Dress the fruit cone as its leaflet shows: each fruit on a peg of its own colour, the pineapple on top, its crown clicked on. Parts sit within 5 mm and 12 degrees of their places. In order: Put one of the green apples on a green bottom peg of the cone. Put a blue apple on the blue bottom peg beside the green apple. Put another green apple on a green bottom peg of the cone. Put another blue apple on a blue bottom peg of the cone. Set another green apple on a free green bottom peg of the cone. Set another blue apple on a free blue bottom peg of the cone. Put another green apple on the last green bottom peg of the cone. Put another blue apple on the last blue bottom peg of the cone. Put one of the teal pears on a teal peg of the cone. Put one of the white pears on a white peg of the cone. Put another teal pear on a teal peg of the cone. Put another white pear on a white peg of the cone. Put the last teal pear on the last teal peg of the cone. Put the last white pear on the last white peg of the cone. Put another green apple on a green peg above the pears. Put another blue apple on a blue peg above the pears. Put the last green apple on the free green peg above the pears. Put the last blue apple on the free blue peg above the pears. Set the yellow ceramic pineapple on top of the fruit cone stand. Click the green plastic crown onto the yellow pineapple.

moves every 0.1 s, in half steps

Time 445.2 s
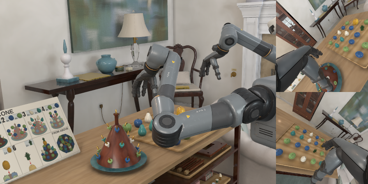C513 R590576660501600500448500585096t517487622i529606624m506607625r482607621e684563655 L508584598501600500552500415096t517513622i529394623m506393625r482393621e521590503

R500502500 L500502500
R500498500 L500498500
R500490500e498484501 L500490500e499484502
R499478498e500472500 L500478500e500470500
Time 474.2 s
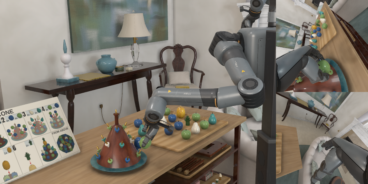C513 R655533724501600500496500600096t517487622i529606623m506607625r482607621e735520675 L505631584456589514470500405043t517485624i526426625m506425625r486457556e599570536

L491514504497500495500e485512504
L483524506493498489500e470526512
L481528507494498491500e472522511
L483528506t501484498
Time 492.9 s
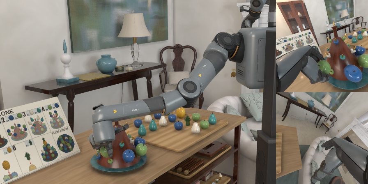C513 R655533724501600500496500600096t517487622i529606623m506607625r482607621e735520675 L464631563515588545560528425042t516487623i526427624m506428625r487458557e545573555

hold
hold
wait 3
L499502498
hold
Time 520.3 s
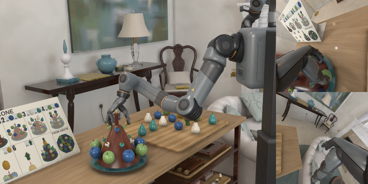C513 R655533725501600500496500600096t517487622i529606623m506607625r482607621e735520675 L477628631529595487595474517062t516493624i527414625m506414625r487460567e553597584

L587512572506512507500e539522500
L587512572506512507500e537518501
L587512570506512507500
L587512570506512507500
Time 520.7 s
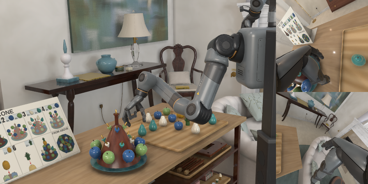C513 R655533725501600500496500600096t517487622i529606623m506607625r482607621e735520675 L496629647521597488598479507062t516493624i527414625m506414625r487460567e562601584

L587512570506512507500
L587510570506512507500
L585510571506512507500
L585512571506512507500e519508516
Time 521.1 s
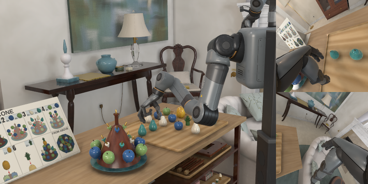C513 R655533725501600500496500600096t517487622i529606623m506607625r482607621e735520675 L516631662515599491599485497062t516493624i527414625m506414625r487460567e569605587

L586512569506512507500e517508518
L586512569506512509500e519510524
L585512571506512509500e518510530
L585510571506512507500e511508534
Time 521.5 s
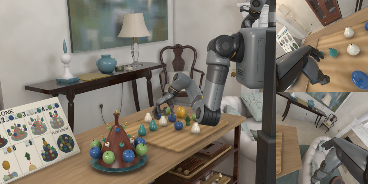C513 R655533724501600500496500600096t517487622i529606623m506607625r482607621e735520675 L534633678507600494599492487062t516493624i527414625m506414625r487460567e573606592

L586514569506512507500e503504534
L579518564506510507500e492502531
L552528542505508505500e490500517
L526536520503508503500
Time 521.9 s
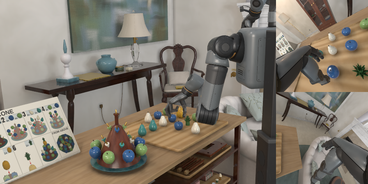C513 R655533725501600500496500600096t517487622i529606623m506607625r482607621e735520675 L550636690502600498598498480062t516493624i527414625m506414625r487460567e573607598

L510528506502506501500
L502514501502502501500
hold
hold
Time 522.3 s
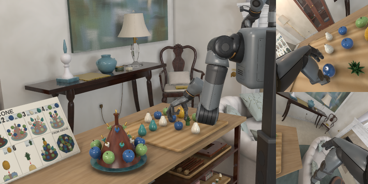C513 R655533724501600500495500600096t517487622i529606623m506607625r482607621e735520675 L552641691500600499597500477062t516493624i527414625m506414625r487460567e573607597

L500502500
hold
L500506500t501497500i500502500m500503500
L501526502t501495500i500504500m500505500
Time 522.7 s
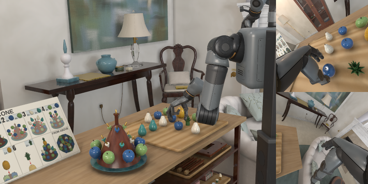C513 R655533725501600500495500600096t517487622i529606623m506607625r482607621e735520675 L552641692500600499597500477061t516492624i527415625m506415625r487460567e573607597

L501548504i500504500m500505500
L501550502t500495500i500505500m500505500
L500540500t500496500i500505500m500505500
L500522500t500496500i500505500m500505500
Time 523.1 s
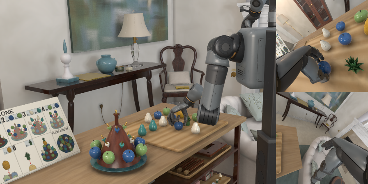C513 R655533725501600500495500600096t517487622i529606623m506607625r482607621e735520675 L552650692500600499597500477049t517486624i527421625m506421625r487460567e574607597

L500508500t500501500i500505500m500505500
Li500505500m500501500
L500502500499500498500i499506500m500499500
Lt500498500i500501500m500501500
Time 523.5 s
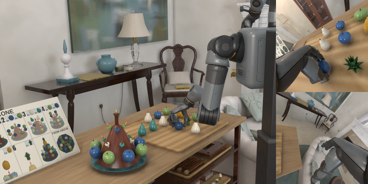C513 R655533724501600500495500600096t517487622i529606623m506607625r482607621e735520675 L552651692500600499597500477046t517488624i526425625m506424625r487460567e574607597

Lt500491499i500502499m500504499r500500499
Lt501485498i500505498m500507498r500500497
Lt501482498i499507499m500508498
L500498500t501484498r500500497
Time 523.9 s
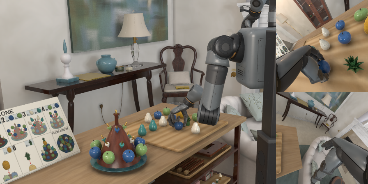C513 R655533725501600500496500600096t517487622i529606623m506607625r482607621e735520675 L552651692501600499597499477043t517485623i526426624m506425624r487460564e574607597

L500474500t501484498i499509499m500509498r500500497
L495448497r500500497
L480436487495500497500t502484498r500500497e483496505
L459438471490502494500
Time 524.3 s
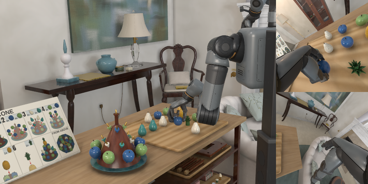C513 R656533725501600500496500600096t517487622i529606623m506607625r482607621e735520675 L550641691502600498597498477042t516485624i526426625m506426624r487460561e573607597

L436458455488502493500r500499497
L421482442488502493500
L414494438488502495500
L412494438490502494500m500508498r500499499e468484463
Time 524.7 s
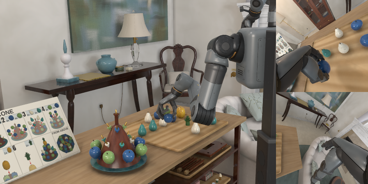C513 R655533725501600500495500600096t517487622i529606623m506607625r482607621e735520675 L534635679507599489597491476042t517485624i526426625m506426624r487459558e567605591

L411494436490502494500e466482465
L414494438491502496500e469480469
L414494438489502497500e470480473
L413494436488502495500e469480477
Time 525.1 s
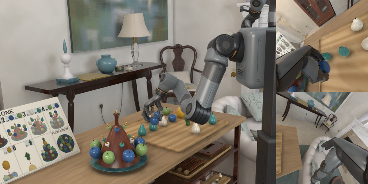C513 R655533725501600500495500600096t517487622i529606623m506607625r482607621e735520675 L517633667510598483596486476042t517485624i526426625m506426624r487458557e560601584

L414494438490500494500e468478479
L414494438490500494500
L414492438490502494500
L414492438491502496500
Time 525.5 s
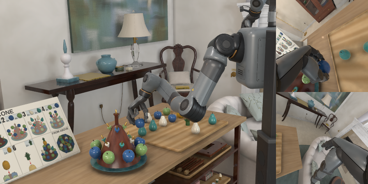C513 R655533725501600500495500600096t517487622i529606623m506607625r482607621e735520675 L495631652515595474595478476042t517485624i526426625m506426624r487458557e553596580

L414494438489502497500
L413494436488502495500
L412494438490502494500
L412494438491502496500
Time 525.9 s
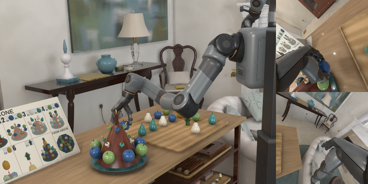C513 R655533725501600500495500600096t517487622i529606623m506607625r482607621e735520675 L476630638519592466593472477042t517485624i526426625m506426624r487458557e546590579

L414494438491502496500e458464498
L420496440491502496500e459462500
L447508454491500496500
L475520469493500498500
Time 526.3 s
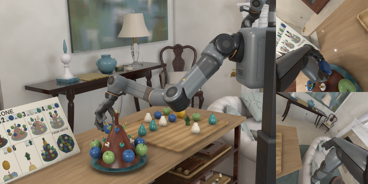C513 R655533724501600500495500600096t517487622i529606623m506607625r482607621e735520675 L459629625522589460592467478042t517485624i526426625m506426624r487458557e538583580

L492518484
L498508492
L501504498
hold
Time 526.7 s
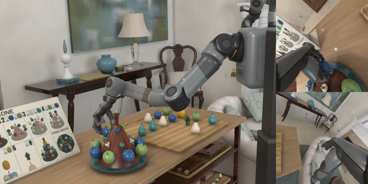C513 R655533725501600500496500600096t517487622i529606623m506607625r482607621e735520675 L458631623522588458592466478042t517485624i526426625m506426624r487458557e538583580

hold
L500502500
L500504500
L505516495498502501500
L508528492498502499500
